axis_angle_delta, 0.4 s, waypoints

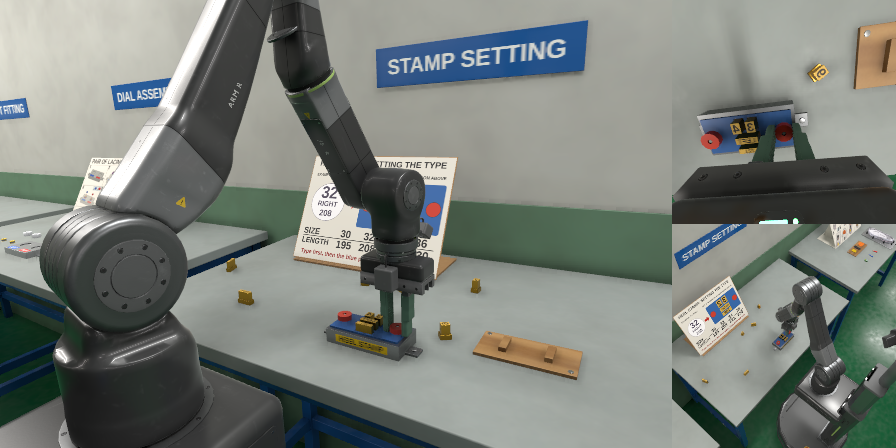R 431 -150 43, 0 0 -100, -3 -100 0, 23. Base. Camera -179 -455 392, 80 55 -24, 55 -83 -5

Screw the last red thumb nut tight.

position: 0.0 0.0 0.0; rotation: 0.00 0.00 -1.00 48.0; gripper: 0.0
base: 0.0 -0.1 0.0
